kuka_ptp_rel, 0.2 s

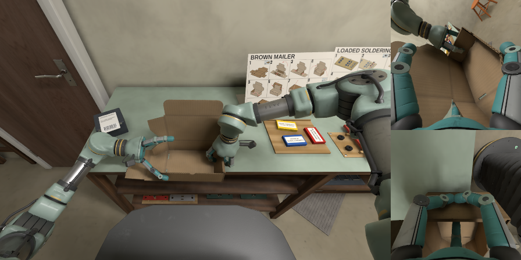R joints 91 26 -118 107 -119 72 95, 447 -104 883, 2 3 -100, -85 53 0, 14, tips 0 -11 140, 8 -1 137, -23 14 142. L joints 21 36 -26 95 -87 80 137, 439 96 953, 1 -98 -18, -83 9 -55, 142, tips 0 92 141, 74 -43 144, -87 -51 135. Torso joints 429. Base. Head 0 49. Camera 99 1 1462, 66 0 -75, 0 -100 0

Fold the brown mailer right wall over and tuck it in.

R: PTP_REL {A1 -0.29, A2 -0.13, A3 -0.01, A4 -0.41, A5 -0.01, A6 -0.13, A7 -0.16}
R: GRIP(0.5)
R: SET_thumb({thumb_x 0.0, thumb_y -1.2, thumb_z 1.2})
R: SET_index({index_x 0.3, index_y 0.4, index_z 1.5})
L: PTP_REL {A1 0.12, A2 -0.05, A3 -0.05, A4 -0.19, A5 0.00, A6 0.07, A7 -0.05}
L: GRIP(141.8)
